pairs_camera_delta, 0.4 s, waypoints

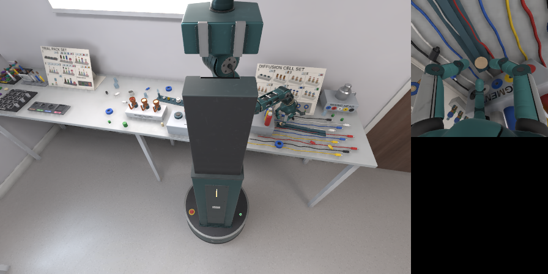R 497 -109 1259, 3 62 79, -97 20 -11, 45, tips 0 -31 152, 26 15 153, -27 15 152. Base. Camera 986, -3 -62 -79

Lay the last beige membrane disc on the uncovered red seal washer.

position x=+1 y=+16 z=+20 index index_x=+0 index_y=+0 index_z=+0 middle middle_x=+0 middle_y=+0 middle_z=+0 | base forward=+0 left=+0 turn_left=+0.0
